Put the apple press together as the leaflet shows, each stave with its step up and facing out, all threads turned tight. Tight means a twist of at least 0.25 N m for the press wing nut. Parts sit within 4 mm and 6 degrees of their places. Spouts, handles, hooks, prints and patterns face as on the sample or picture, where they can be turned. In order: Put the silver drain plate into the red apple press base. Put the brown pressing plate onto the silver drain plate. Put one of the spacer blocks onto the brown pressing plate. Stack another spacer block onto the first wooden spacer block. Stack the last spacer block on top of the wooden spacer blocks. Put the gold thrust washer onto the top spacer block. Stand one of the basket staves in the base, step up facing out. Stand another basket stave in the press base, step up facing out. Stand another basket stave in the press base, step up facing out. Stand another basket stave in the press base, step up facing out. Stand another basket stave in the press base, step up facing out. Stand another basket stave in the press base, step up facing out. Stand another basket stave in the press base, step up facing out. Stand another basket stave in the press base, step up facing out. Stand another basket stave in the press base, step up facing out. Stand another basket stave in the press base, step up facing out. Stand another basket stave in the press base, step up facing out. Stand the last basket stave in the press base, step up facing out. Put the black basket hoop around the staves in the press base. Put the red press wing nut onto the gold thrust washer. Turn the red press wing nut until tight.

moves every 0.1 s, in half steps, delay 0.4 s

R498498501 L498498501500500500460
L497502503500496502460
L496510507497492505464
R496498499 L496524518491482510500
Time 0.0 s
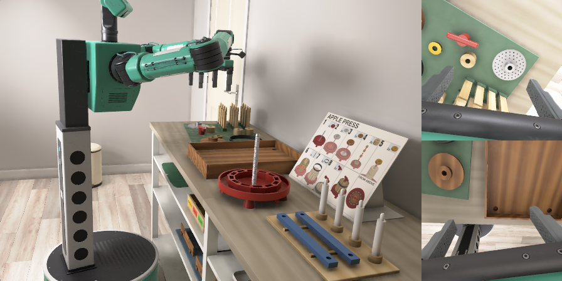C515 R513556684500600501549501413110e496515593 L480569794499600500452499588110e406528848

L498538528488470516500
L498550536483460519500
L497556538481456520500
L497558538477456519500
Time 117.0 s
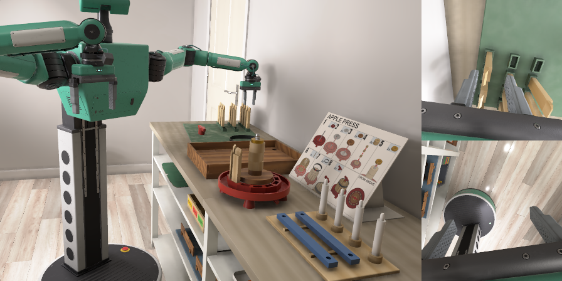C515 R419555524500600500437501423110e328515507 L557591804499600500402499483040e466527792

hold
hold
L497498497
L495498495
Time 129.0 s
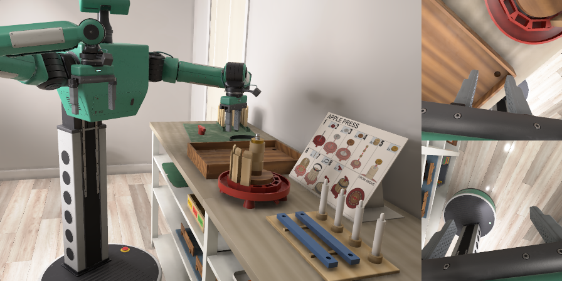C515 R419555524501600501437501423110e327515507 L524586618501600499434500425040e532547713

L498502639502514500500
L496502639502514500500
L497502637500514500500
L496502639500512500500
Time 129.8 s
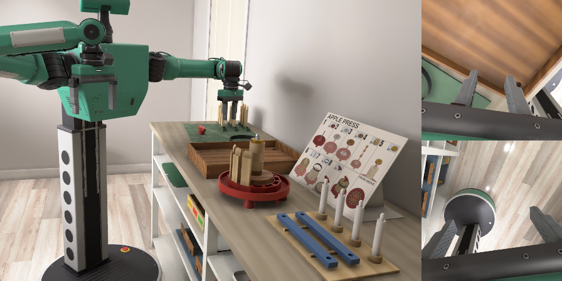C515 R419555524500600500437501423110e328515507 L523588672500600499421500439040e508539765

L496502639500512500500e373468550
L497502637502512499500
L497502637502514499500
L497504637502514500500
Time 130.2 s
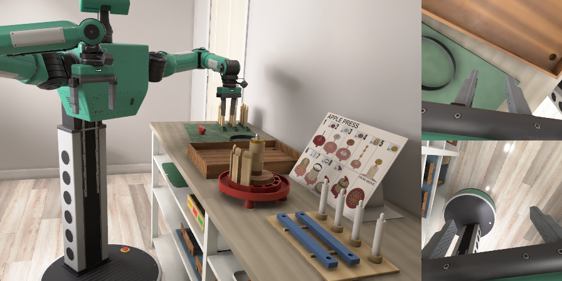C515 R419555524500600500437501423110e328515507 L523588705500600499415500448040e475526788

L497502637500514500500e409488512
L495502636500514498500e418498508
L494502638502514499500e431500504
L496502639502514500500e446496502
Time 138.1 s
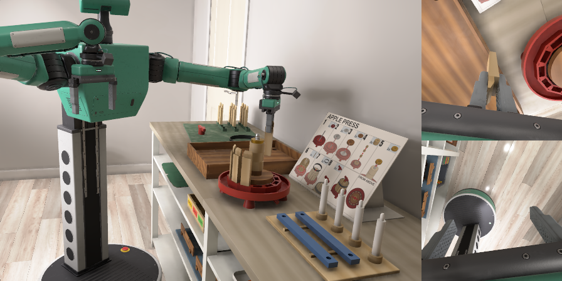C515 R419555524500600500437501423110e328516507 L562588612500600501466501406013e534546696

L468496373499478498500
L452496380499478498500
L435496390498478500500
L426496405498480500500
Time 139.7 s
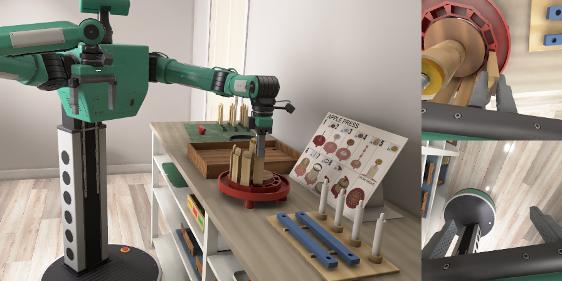C515 R419555524501600500437501423110e328516507 L543592549501600500504500400013e515543639

hold
hold
L499504504
L499510504
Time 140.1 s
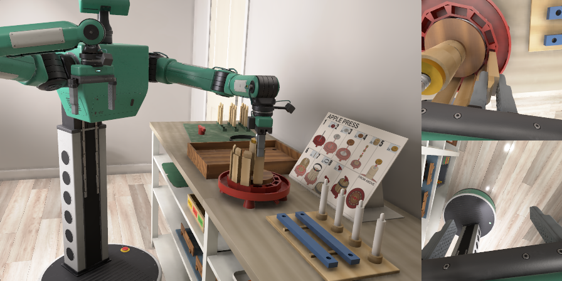C515 R419556524501600501437501423110e328516507 L543592550501600500504500400013e515543639

L501514504
L501514502
L500516502
L497518503
L497518503
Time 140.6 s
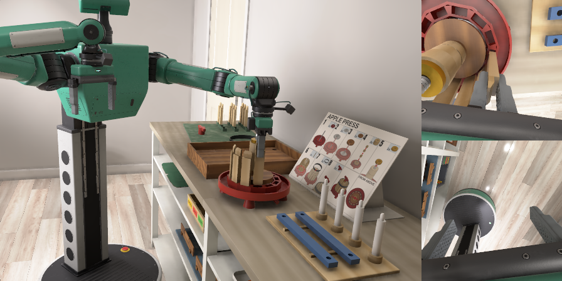C515 R419556524501600501437501423110e328516507 L543593550501600500504500400013e515544639

L499518504
L499514504
L499510504
hold
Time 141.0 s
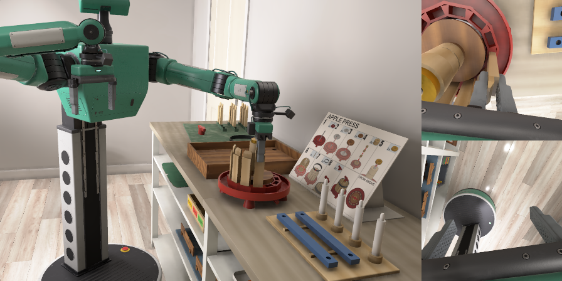C515 R419556524501600501437501423110e328516507 L543597550501600500504500400013e515546639

L499500504
hold
hold
L499500504502500500527
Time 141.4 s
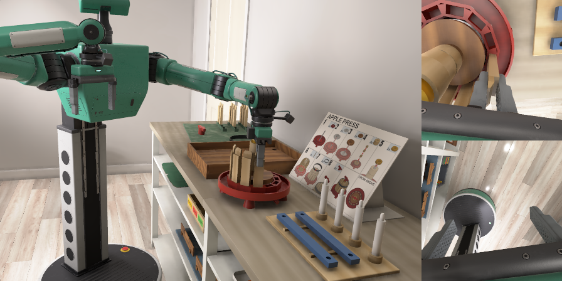C515 R419555524501600500437501423110e328516507 L543600550501600500504500400013e515548639

hold
hold
hold
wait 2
L499482504
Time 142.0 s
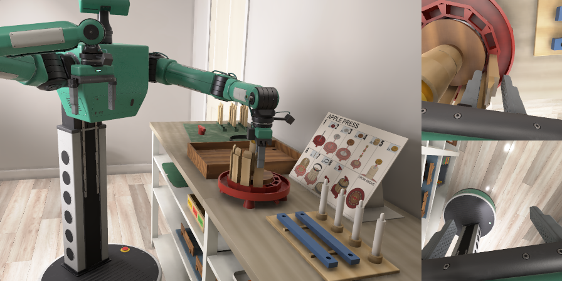C515 R419556524501600501437501423110e328516507 L543601550501600501504501400040e514548638

L499464504
L499432506
L497406514498502500500
L496396534498506500500
L498408559500508500500
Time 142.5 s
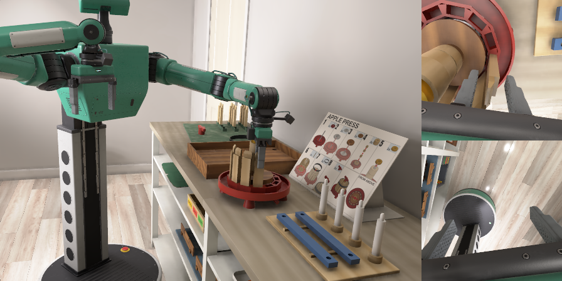C515 R419556524501600500437501423110e328516507 L543600550501600501504501400040e514547639

L499438592500514502500
L499468619500518502500
L497494635502520500500
L496506641502520500500e544502638
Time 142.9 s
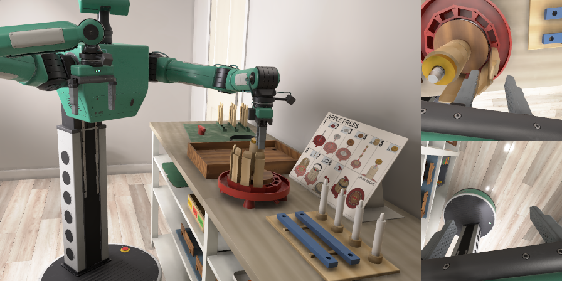C515 R418556524501600501437501423110e328516507 L543580554501600500501500400040e520538645

L494510640501522502500
L493510642501522502500
L493512642501522502500
L497512643500520502500
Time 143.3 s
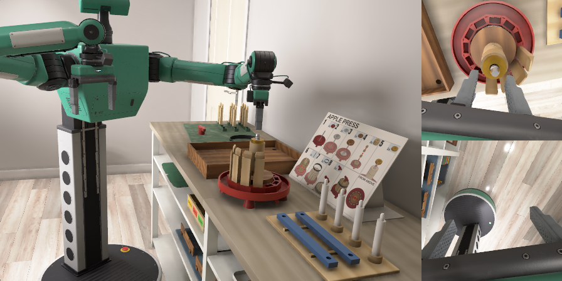C515 R419555524501600501437501423110e328516507 L543574578501600500488500401040e531539672

L498512641500520500500
L496510641502522500500
L494510640502522500500
L496510641501522502500
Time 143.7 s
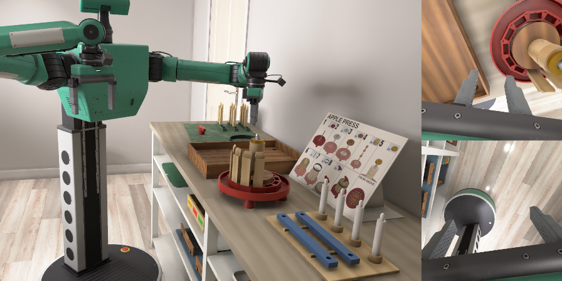C515 R419556524501600501437501423110e327516507 L542576603501600500475500403040e534540694

L496512641501522502500
L496510639500520500500
L494510638500520500500
L494510638502522500500
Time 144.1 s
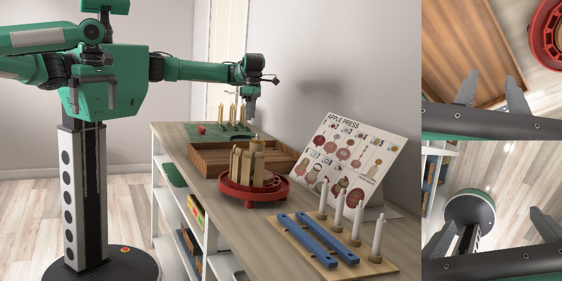C515 R419555524501600501437501423110e328516507 L542578632501600500460500408040e531542723

L494510638502522500500
L495508636500520500500
L495508636500520500500
L495508636502520500500
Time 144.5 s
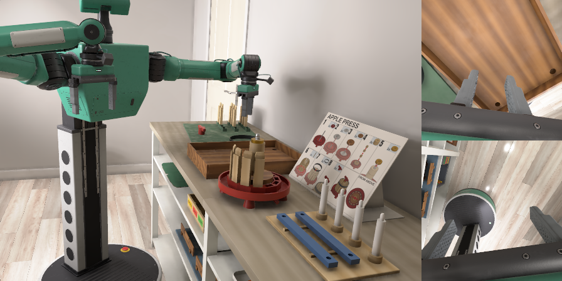C515 R419555524501600500437501423110e328516507 L541581665501600500445500416040e515539757

L495508636502522500500
L495508636500522500500
L495508636500520500500e397472554
L495508636500520498500e404476541
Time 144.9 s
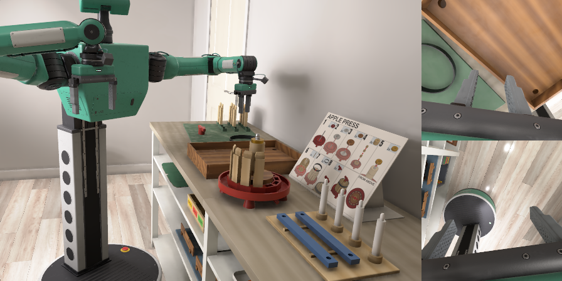C515 R419555524500600500437501423110e328516507 L540583694500600500433500426040e494533778

L497508637500522498500e413478531
L495508636502522500500e420482525
L495508636502522500500e430488519
L495508636500522498500e437492514
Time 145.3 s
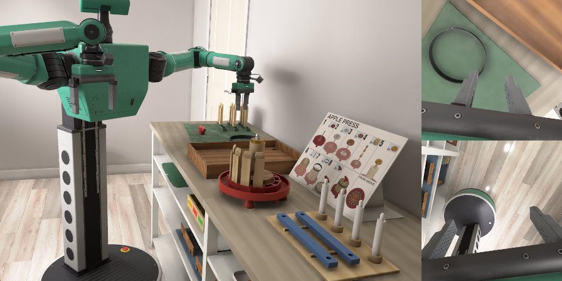C515 R419555524500600500437501423110e328515507 L540585723500600499423500437040e471526790

L496508639500520498500e444496512
L495508636502520500500e455498508
L495508636502522500500e468500505
L495508636502522499500e472502504
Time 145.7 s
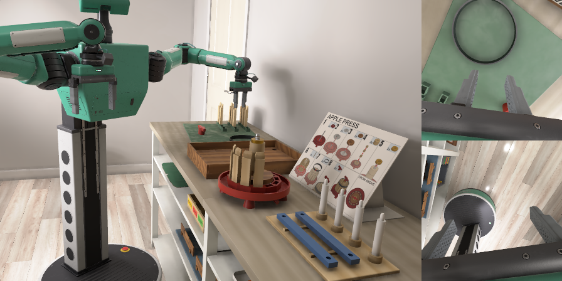C515 R419555524500600500437501423110e328515507 L539587751500600500413500450040e455523795

L497508637500522498500e485506503
L495508634500520498500e491510502
L496508624502520500500e502510500
L495506608502518500500
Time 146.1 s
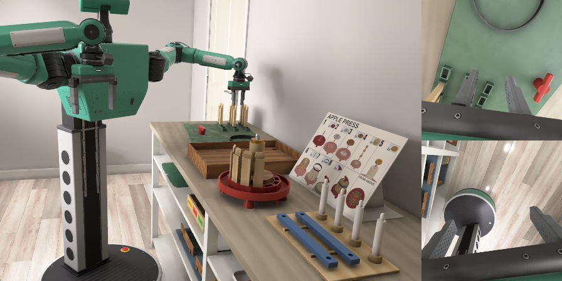C515 R419555524500600500437501423110e328515507 L539589777499600500408499462040e448523796

L497504575502512500500
L498500545502508499500
L499498520
hold
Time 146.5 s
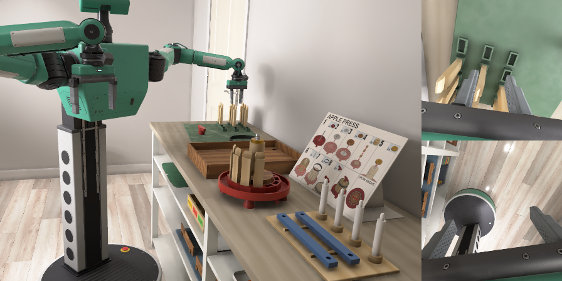C515 R419555524501600500437501423110e328515507 L538591808500600499403500478040e447525796

hold
hold
hold
hold
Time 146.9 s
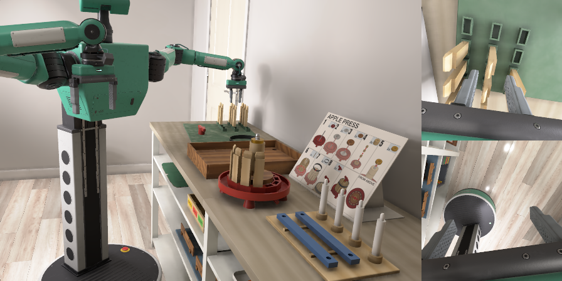C515 R419555524500600500437501423110e328515507 L538592817500600500402500482040e448526796

L495498495
hold
hold
hold
L498506500
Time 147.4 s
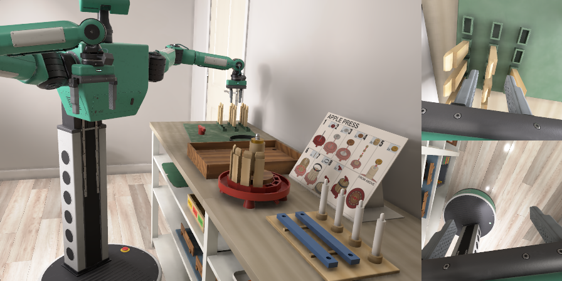C515 R419555524500600500437501423110e328515507 L538592817500600500402500482040e448526796

L500518500
L500536500500502500500
L500550500e510518500
L498548500e504522501
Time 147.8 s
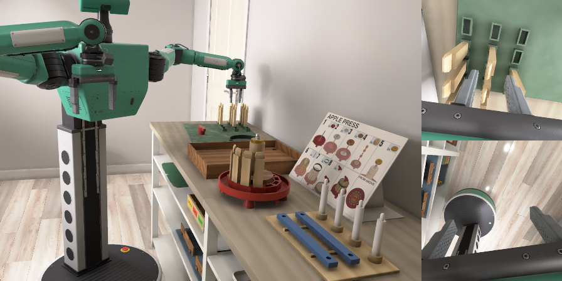C515 R419555524500600500437501423110e328515507 L538592816500600500402500482040e448526796

L498538500
L498524500
L496516499
L496506499
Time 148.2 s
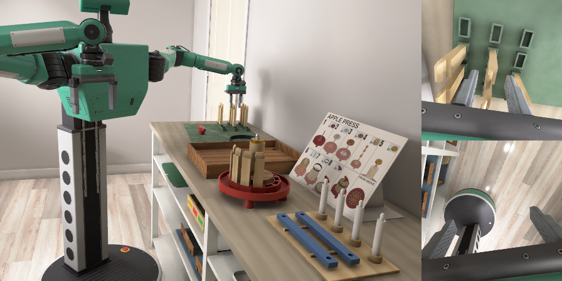C515 R419555524500600500437501423110e328515507 L538602816500600500401500483040e449529796

hold
hold
L498498500500500500460
hold
